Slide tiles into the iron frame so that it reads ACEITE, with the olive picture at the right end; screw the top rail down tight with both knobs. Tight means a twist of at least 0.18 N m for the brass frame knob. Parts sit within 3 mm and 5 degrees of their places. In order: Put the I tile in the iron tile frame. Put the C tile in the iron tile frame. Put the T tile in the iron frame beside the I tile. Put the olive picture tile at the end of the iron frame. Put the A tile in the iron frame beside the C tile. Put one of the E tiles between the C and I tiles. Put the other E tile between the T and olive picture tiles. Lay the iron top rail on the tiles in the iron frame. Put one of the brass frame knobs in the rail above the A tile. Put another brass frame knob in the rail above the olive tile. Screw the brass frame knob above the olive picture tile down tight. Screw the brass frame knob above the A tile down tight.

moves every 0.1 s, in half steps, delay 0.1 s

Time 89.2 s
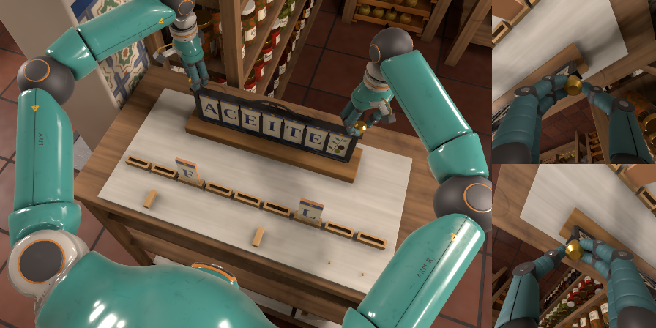C560 R561685387500600500400500491018t500481645i512516646m488517646e578636316 L459683426500600500466500594018t500518645i512483646m488484646e403631377

R498498499502610501500e502494496 L498500499502610501500
R500498500502610501500 L498500499502608501500
R500498500500610500500 L498500499500608500500
R500500500500610500500e498490499 L498500499499608502500
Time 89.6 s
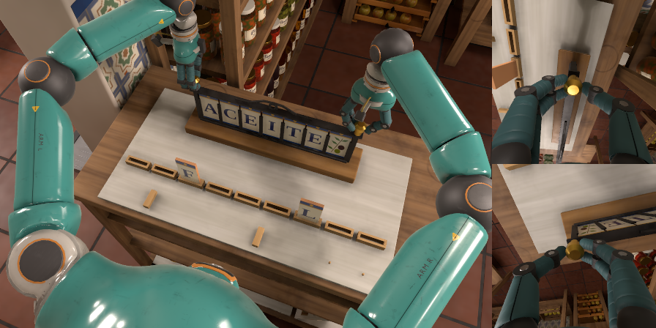C560 R560685387500600500425500566018t500481645i512516646m488517646e578636316 L460683425500600500544500590018t500518645i512483646m488484646e403633378

R500500500500608500500t500517493 L498500499500608500500
R500498500502610501500t500519492i500488495m500486494 L497500501500610500500
R500498500502610501500t500517493i500488496m500487495 L497500501500610500500
R500498500500610500500e498492499 L497500501502610501500
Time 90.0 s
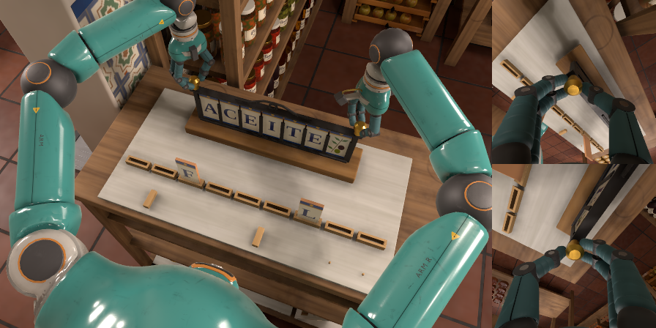C560 R560685387500600500486500599018t500481645i512516646m488517646e578634316 L460683425500600500592500540018t500518645i512483646m488484646e404634378

R500498500500610500500 L497500501503608499500
R500500500500610500500t500520491i500486495m500485494 L497500501500608500500
R500500500500610500500t500519492i500487495e498490499 L497500501500608500500e500500500
R502498501500610500500 L497500501500610500500
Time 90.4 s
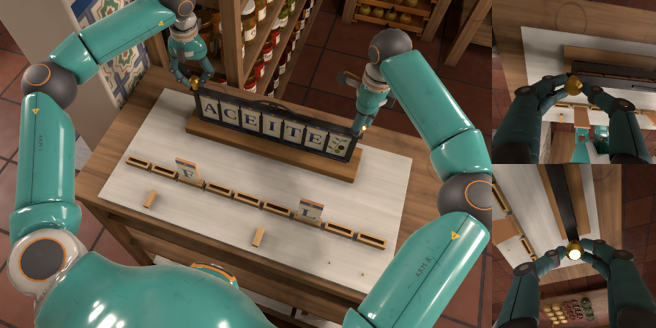C560 R560685387500600500562500578018t500481645i512516646m488517646e578633315 L459683425500600500592500461018t500518645i512483646m488485646e403636378

R502498501500608500500t500521490i500485494m500484493 L497500501500610500500
R502498501502608501500t500523489i500484493m500482492e500490496 L499500502500608500500
R503498499502610501500t500524488i500483493m500481492 L499500502500608500500
R501498498500610500500 L499500502500610500500
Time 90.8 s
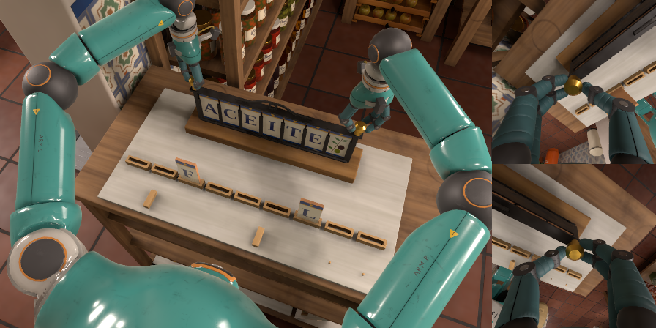C560 R560685387500600501600500499018t500481645i512516646m488517646e577631315 L459683425500600500526500403018t500518645i512483646m488485646e403637378

R501498498500610500500 L499500502500610500500
R501498498500610500500e496486498 L500500500500610500500
R501498498499602502500 L500500500500602500500
R501498498499564502500 L500500500500564500500
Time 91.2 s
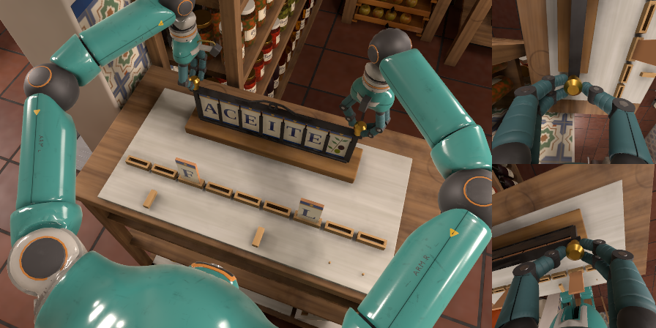C560 R560685388500600500569500427018t500481645i512516646m488517646e577629315 L459683425500600500448500415018t500518645i512483646m488485646e403638378

R501498498500524500500 L500500500500524500500
hold
hold
R501498498500498500500t500518492i500487495m500486494 L500500500500496500500t500481492i500515494m500514495
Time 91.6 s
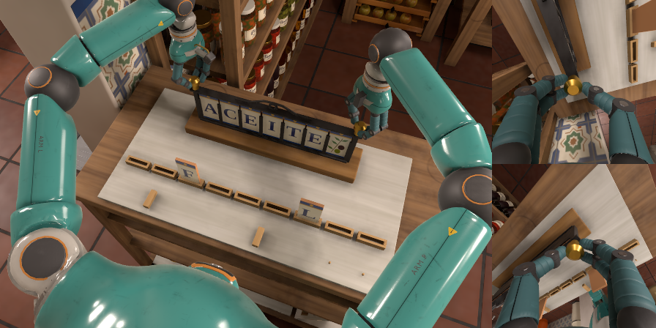C560 R560685388500600500553500415018t500481645i512516646m488517646e577629315 L459683425500600500432500426018t500518645i512483646m488485646e403638378

R501498498500494500500t500506498i500496499m500495499 L500500500500492500500t500493498i500505499m500505499
R501498498500478500500t500499500i500501500m500501500 L500500500500480500500t500501500i500499500m500499500
R501498498500460500500t500498500i500502500m500502500 L500500500500462500500t500502500i500498500m500498500
R501500498500432500500t500498500i500503500m500504500 L501500498500432500500t500503500i500497500m500497500
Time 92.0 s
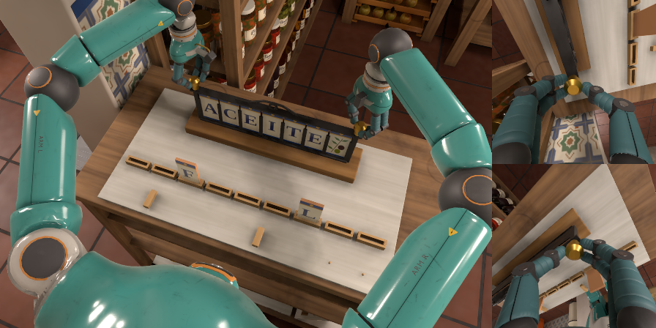C560 R560685388500600500559500419020t500480645i512517646m488517646e577629315 L459683425500600500438500422020t500520645i512482647m488484647e403638378

R498500499500404500500t500497500i500504500m500505500e502504501 L501500498500406500500t500504500i500496500m500496500e499488497
R498500499498392499500m500504500 L500500500500394500500t500505500i500494500m500494500
R498500499500392500500t500498499 L502498501500392500500t500503500i500496500
R500502500500392500500i500503500m500502500 L502500501498390499500t500501500
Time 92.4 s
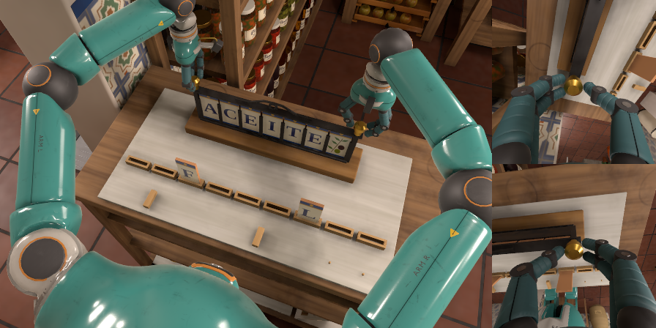C560 R560684387500600500598500479028t500476646i512521646m488522646e577631315 L459683425500600500506500400030t500525645i512477647m488478647e403636378

R503500499500392500500e503504499 L500500500501390498500
R500500500500390500500t500500501 L500500500500390500500
R498498499500390500500t500500501 L500500500500392500500
R500500500500390500500i500501500 L500500500500392500500
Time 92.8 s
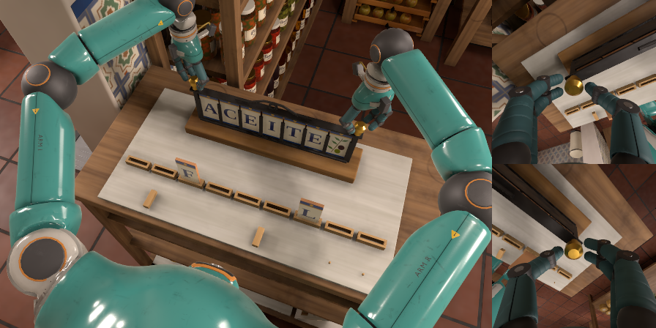C560 R560685387500600500583500556031t500475645i512523646m488523646e578633315 L459683425500600500576500435032t500525645i512476647m488476647e403636378

R502500501501390498500e502504501 L500498500500390500500
R500500500501390498500 L500498500500390500500e501490498
R501500498500392500500 L499500502500392500500
R500498500500392500500 L501498503501390498500
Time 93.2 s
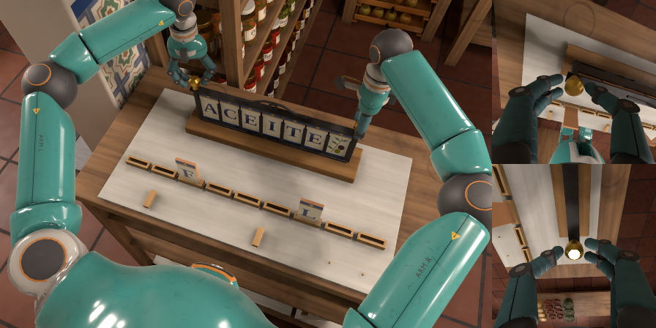C560 R560684387500600501516500599031t500475646i512524646m488523646e578634315 L459683425500600500599500510032t500525645i512476647m488476647e403634378

R500504500498390499500 L500504500500390500500
R500500500500390500500e500500500 L500500500500392500500
R500500500500390500500 L500498500500392500500
R500498500501392498500 L500498500500392500500
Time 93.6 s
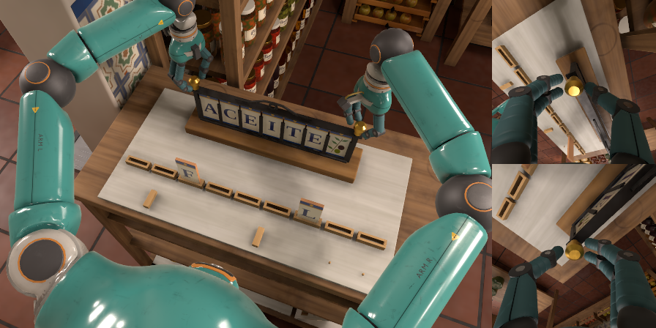C560 R560685387499600500448500585031t500475646i512524646m488523646e578635316 L459684425500600500569500573032t500525645i512476647m488476647e403634378

R500502500500392500500 L500500500500390500500
R499500502500392500500e499502502 L500500500500390500500e502486496
R499500502500390500500 L500500500500392500500
R500498500501390498500 L498500499500392500500
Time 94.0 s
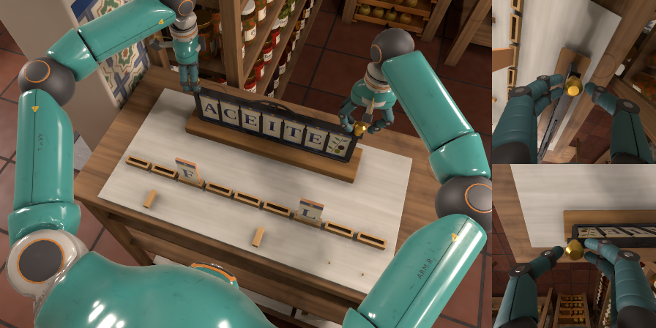C560 R560685387499600500401499512031t500475646i512524646m488523646e578636316 L459684425499600500485500599032t500525645i512476647m488476647e404631377

R500500500501390498500 L500500500501390498500
R500502500498392499500e497498501 L500500500501390498500
R500500500498390499500 L500500500498390499500
R499498502500392500500 L498500499498392499500
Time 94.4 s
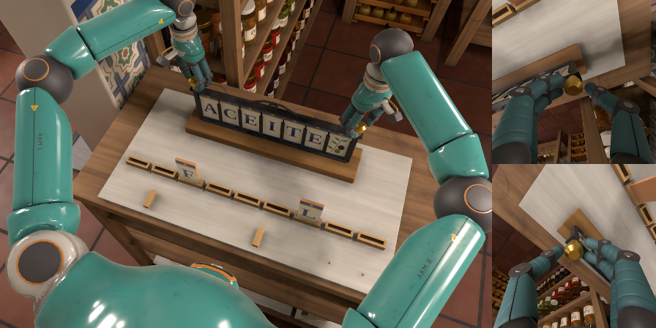C560 R560685387500600499423500436031t500475646i512524646m488523646e578637316 L459684425500600500418500557032t500525645i512476647m488476647e403630377

R500502500500392500500 L500500500500392500500
R500500500500390500500 L500500500500392500500
R500500500500398500500e501500498 L500500500500398500500
R500500500500436500500 L500500500500436500500
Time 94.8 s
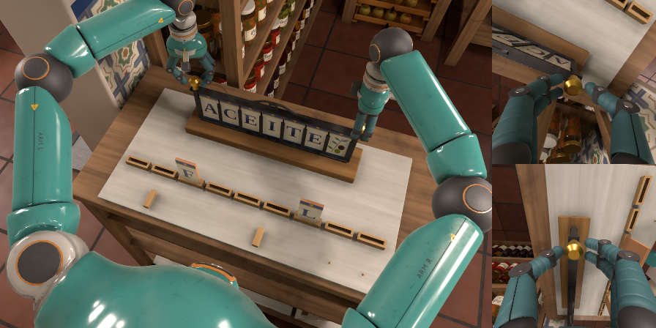C560 R560685387500600500483500401031t500475646i512524646m488523646e578638317 L459683425500600500400500491032t500525645i512476647m488476647e404629377

R500498500500476500500 L500498500500476500500
hold
L500500500
Rt500505500i500496500m500496500 Lt500496500i500505500m500505500
